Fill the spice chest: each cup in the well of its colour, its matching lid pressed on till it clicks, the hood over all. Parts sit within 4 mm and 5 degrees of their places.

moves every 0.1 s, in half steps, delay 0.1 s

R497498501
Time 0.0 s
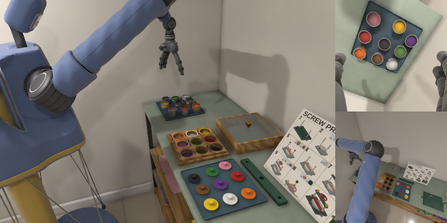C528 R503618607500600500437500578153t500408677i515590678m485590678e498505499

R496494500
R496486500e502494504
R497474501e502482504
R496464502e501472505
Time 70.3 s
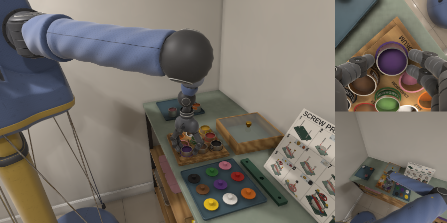C528 R516672479499600500414499551058t500459677i515539678m485539678e509536384

R495446520e503480502
R491436541
R487450574
R484472600
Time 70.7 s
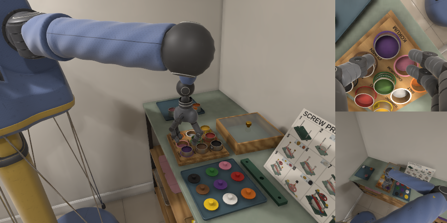C528 R515661488499600501414499551058t500459677i515539678m485539678e513532390

R482488611e553492605
R483490612e549494612
R483490612e543494610
R483490609e536500611
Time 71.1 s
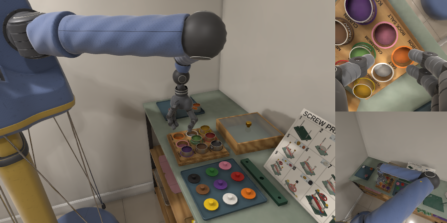C528 R511659513499600500414499551058t500459677i515539678m485539678e524530415

R481490608501500498500e530498608
R482490611e525498609
R482492611e520502606
R483492609e514508604
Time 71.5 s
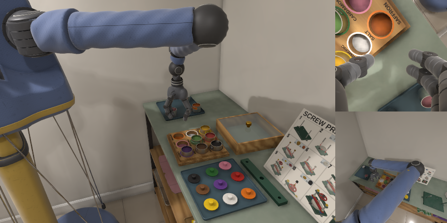C528 R508658537500600500414500551058t500459677i515539678m485539678e529530441

R483490609e509502604
R482492611e504502608
R482492611e502502604
R483494609501500498500
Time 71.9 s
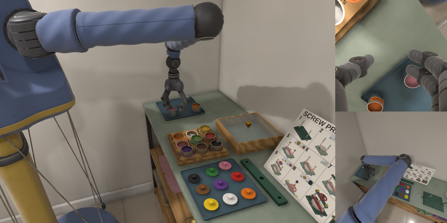C528 R504657561499600499414500551058t500459677i515539678m485539678e530529466

R484506603
R485516589
R490520562
R494520534
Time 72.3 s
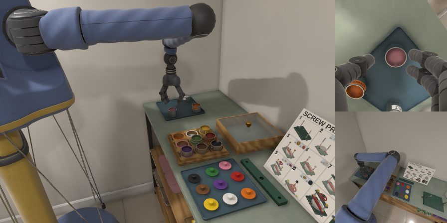C528 R501660580500600499414500551058t500459677i515539678m485539678e528533485

R494512513
R496500502
hold
hold
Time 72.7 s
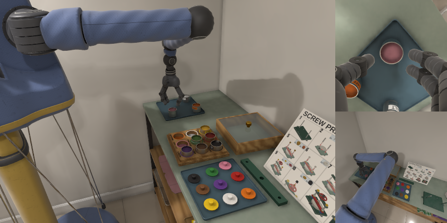C528 R501662582500600500414500551058t500459677i515539678m485539678e527534486

R497512501
R499528502
R500542500
R498548499
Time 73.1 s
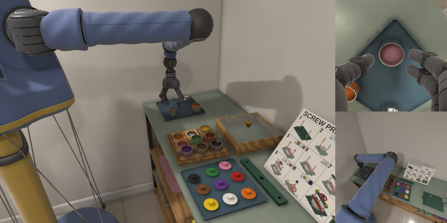C528 R501668582500600500414500551058t500459677i515539678m485539678e527538487

R496540500
R497524501
R496510500
hold
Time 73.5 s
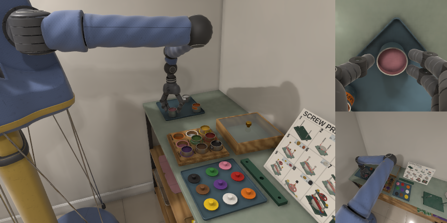C528 R501675582500600500414500551058t500459677i515539678m485539678e526543488

hold
hold
Rt500504500i500496500m500496500
Rt500505500i500495500m500495500
Rt500505500i500495500m500495500
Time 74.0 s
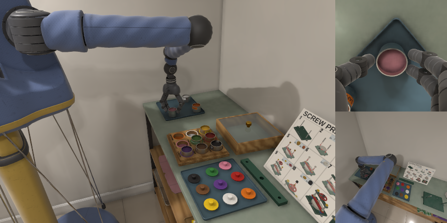C528 R501674582500600500414500551052t500462677i515536678m485536678e526543488

Rt500505500i500495500m500495500
Rt500505500i500495500m500495500
Rt500501500i500499500m500499500
Rt500504499i500497499m500497499
Rt500508497i500494498m500494498
R497496501t500511497i500492498m500492498
R497484501
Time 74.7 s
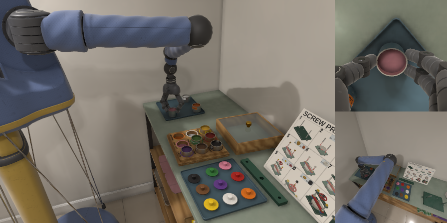C528 R501674582500600500414500551045t500465676i515533678m485533678e526543488

R499466497e502482497
R499446483i500492498e506468478
R500434465e510458457
R504442437
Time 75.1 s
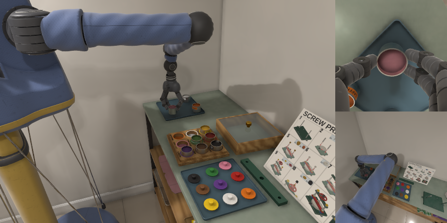C528 R501666580500600500414500551045t500466676i515533678m485533678e528536483

R507460411
R510476396
R510486396
R509490398e501490398
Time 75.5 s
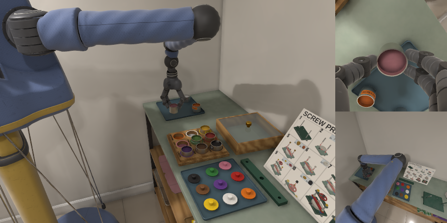C528 R504659560500600501414500551045t500466676i515533678m485533678e530532460

R509490398e497488397
R508488395e492496390
R508488395e485496386
R510490396e481496390
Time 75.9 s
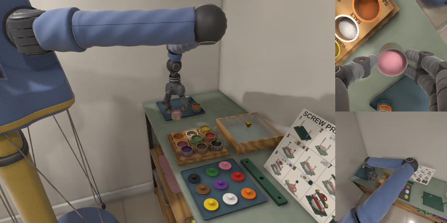C528 R507657537500600501414500551045t500466676i515533678m485533678e529530436

R510490396e475498391
R510492396e470496388
R509494398
R506504405
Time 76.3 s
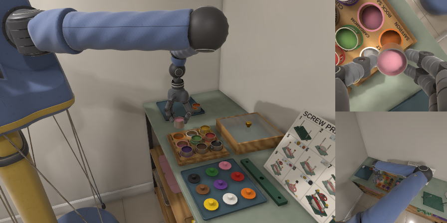C528 R510656513500600501414500551045t500466676i515533678m485533678e522529412

R506516417
R504520444
R502518471
R499510490
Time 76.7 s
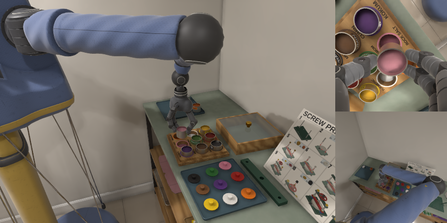C528 R512660498500600500414500551045t500466676i515533678m485533678e517532399

hold
hold
R497496498
hold
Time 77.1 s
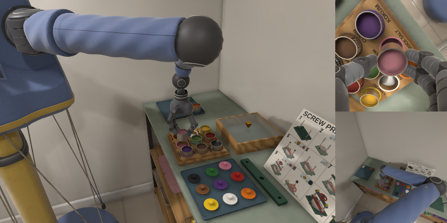C528 R512661497500600500414500551045t500466676i515533678m485533678e517532398

hold
R497510501
R496524500502500501500
R496530500
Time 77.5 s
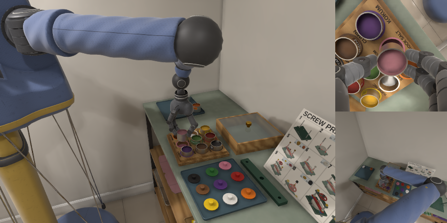C528 R512663497500600500414500551045t500466676i515533678m485533678e517533399

R498528499
R497524501e502506504
R497518501
R497514501
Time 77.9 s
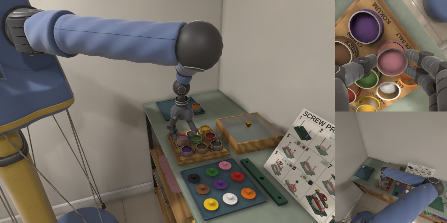C528 R512669497499600501414499551045t500466676i515533678m485533678e518535400

R496516500
R497516501
R497510501
hold
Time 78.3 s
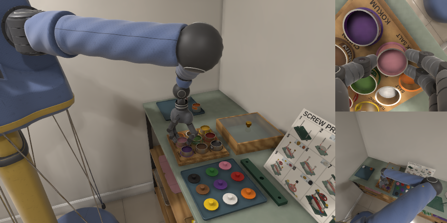C528 R512673497499600501414499551044t500466676i515533678m485533678e518537401

R497498501
hold
hold
Rt500507499i500494499m500494499
Rt500502500i500498500m500498500
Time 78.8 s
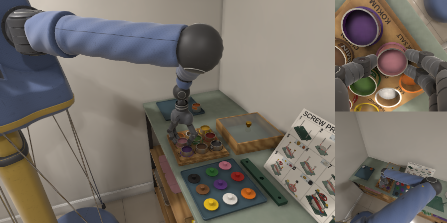C528 R512674497499600501414499551045t500466676i515533678m485533678e518537401

Rt500499500i500501500m500501500
Rt500498500i500502500m500502500
Rt500497500i500503500m500504500
Rt500496500i500504500m500505500
Rt500496500i500504500
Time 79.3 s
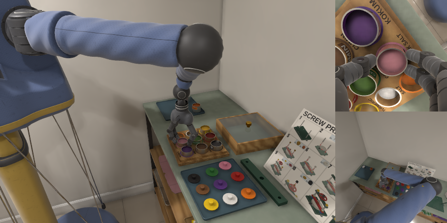C528 R512674497499600501414499551051t500463677i515535678m485536678e518537401

Ri500503500
hold
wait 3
R497494501
R497482501
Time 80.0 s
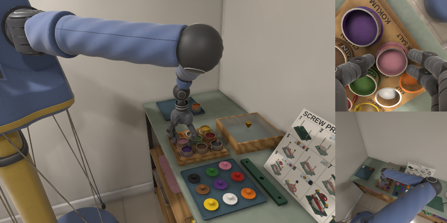C528 R512674497499600501414499551057t500460677i515539678m485539678e518537401

R496468502
R498448515
R502436534e508476517
R504450566e524480552
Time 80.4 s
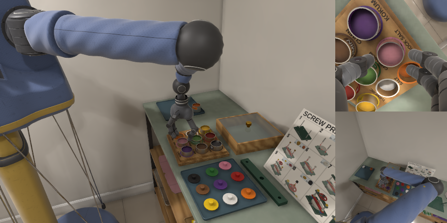C528 R512664500500600501414499551057t500459677i515539678m485539678e519533402

R508472594e536488587
R510486607e537494600
R512492608e533496604
R509494604
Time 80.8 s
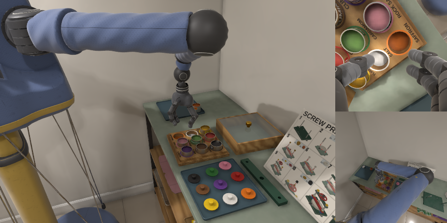C528 R515660522499600500414499551057t500459677i515539678m485539678e526531424

R509490604
R508490606
R508492606e516500601
R508494606e510502600
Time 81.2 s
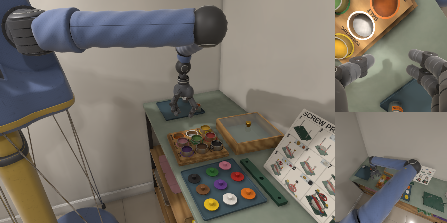C528 R517659545499600500414499551057t500459677i515539678m485539678e530531447

R510492607e506504597
R511492605e502502597
R509492604
R509492604
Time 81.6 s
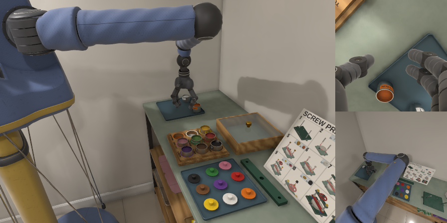C528 R519658569499600500414499551057t500459677i515539678m485539678e530530470

R509494604
R511492605
R508492606499500497500e479502604
R510492607e477500608
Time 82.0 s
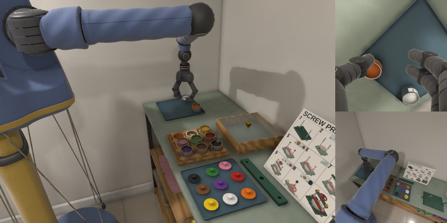C528 R522657592499600500414499551057t500459677i515539678m485539678e526531492

R510492607e473506603
R509492604e467512600
R510494602e462512601
R508510594e457516598
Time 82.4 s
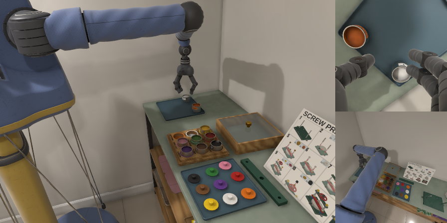C528 R524656616499600499414499551057t500459677i515539678m485539678e518532514

R507522581e458528589
R503522556
R502518532
R501512510
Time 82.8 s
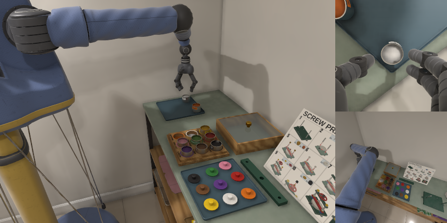C528 R525661629499600499414500551057t500459677i515539678m485539678e511536528

R497502501
hold
hold
R496512502
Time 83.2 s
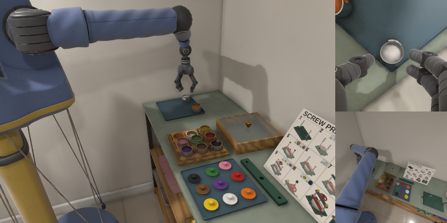C528 R525662629500600500414500551057t500459677i515539678m485539678e511537528

R495528501
R496544500
R498550499
R497540498
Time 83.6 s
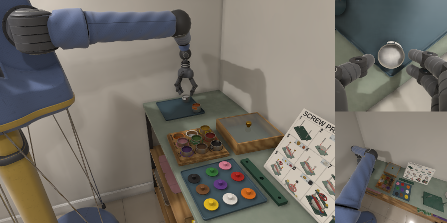C528 R525671630500600500414500551057t500459677i515539678m485539678e509543530

R497526498
hold
hold
hold
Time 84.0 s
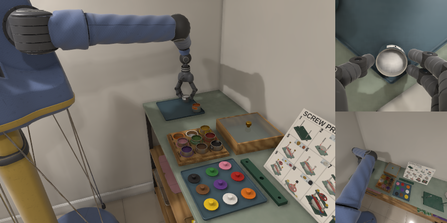C528 R525674629500600500414500551057t500459677i515539678m485539678e509545530

R497498501
Rt500504500i500496500m500496500
Rt500505500i500495500m500495500
Rt500505500i500495500m500495500
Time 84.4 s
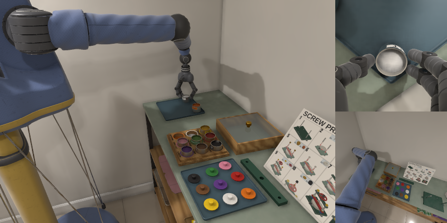C528 R525674630500600500414500551052t500462677i515536678m485536678e509545530

Rt500505500i500495500m500495500
Rt500501500i500495500m500495500
Rt500501500i500499500m500499500
Rt500505499i500497499m500497499
Rt500510497i500495498m500495498
R498496499t500512497i500493498m500493498
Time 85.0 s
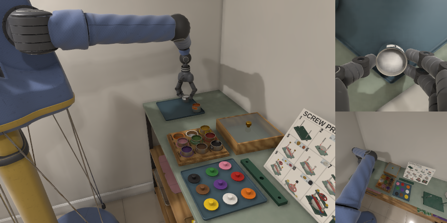C528 R525674630500600500414500551046t500465677i515533678m485533678e509545530

R497482498
R498466496i500491499m500493499
R496446484i500491498
R496434465e523456462
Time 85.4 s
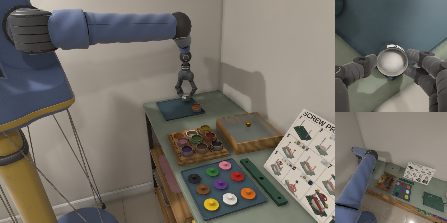C528 R525668628500600500414500551045t500466676i515533678m485533678e511541527

R496442434
R496460406
R496480395
R497488393
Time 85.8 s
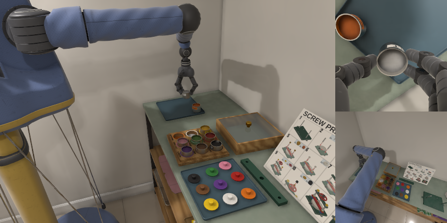C528 R525659610501600501414500551045t500466676i515533678m485532678e521534508

R495492394
R495492394
R495492394e522490406
R495492394e518488405
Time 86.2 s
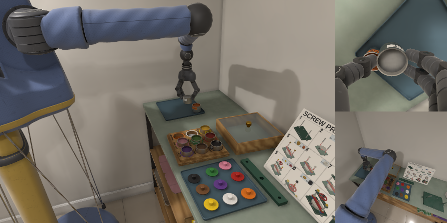C528 R525658586501600501414500551045t500466676i515533678m485532678e528531485

R495490394e514492403
R497490393e509496400
R497492393e508496399
R495492394e503496399
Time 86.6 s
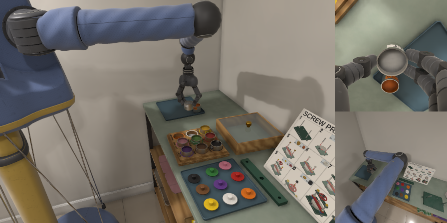C528 R525657562500600501414500551045t500466676i515533678m485532678e530529462

R496490395
R496492395
R496492395
R495496396e484498399
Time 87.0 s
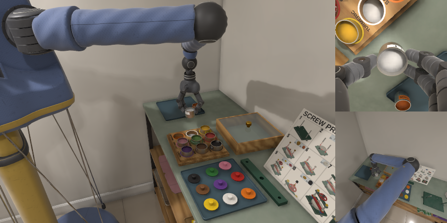C528 R526656538500600500414500551045t500466676i515533678m485532678e529529439

R496506404e482500410
R495514415
R497518444
R495520469
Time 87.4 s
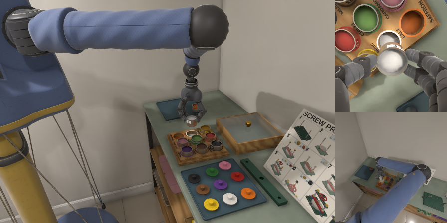C528 R525659520500600500414500551045t500466676i515533678m485532678e526529422

R497512489
hold
R497496501
hold
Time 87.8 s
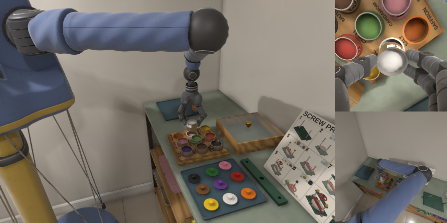C528 R526661519500600500414500551045t500466676i515533678m485532678e525530421

R498498499
R497510501
R499524502503502499500
R499530502
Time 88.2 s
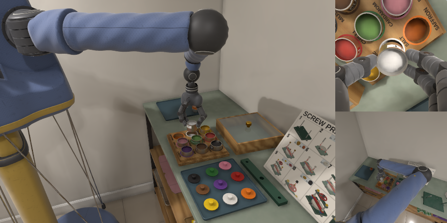C528 R526664519500600501414500551045t500466676i515533678m485532678e525532421

R497528501503500499500
R497522501
R496518500
R496516500e501504505
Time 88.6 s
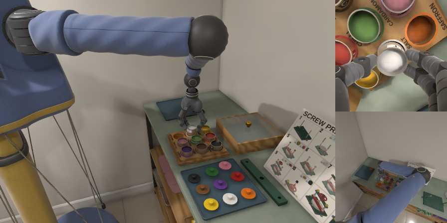C528 R526670519500600502414499551045t500466676i515533678m485532678e525535421

R497516501e501506505
R499512502
R496510500
R497502501
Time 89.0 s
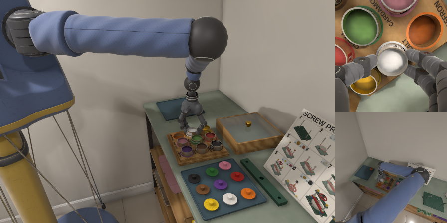C528 R526674519500600502414499551045t500466676i515533678m485532678e526536422

hold
hold
R497498501t500507499i500494499m500494499
Rt500502500i500498500m500498500
